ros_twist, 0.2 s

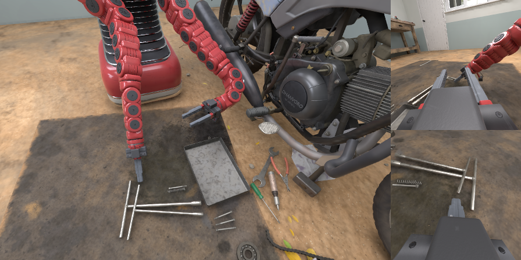R 735 -146 34, 72 -13 -68, -18 -98 0, 0. L 651 100 232, 26 -97 -1, -97 -26 0, 45. Camera 1141 -82 794, -59 26 -77, 35 93 4

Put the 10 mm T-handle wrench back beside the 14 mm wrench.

right_twist: {linear: {x: 0.000, y: 0.000, z: 0.000}, angular: {x: 0.00, y: -0.04, z: 0.00}}
right_gripper: {position: 0.000}
left_twist: {linear: {x: 0.000, y: 0.000, z: 0.000}, angular: {x: 0.00, y: 0.00, z: 0.00}}
left_gripper: {position: 0.045}
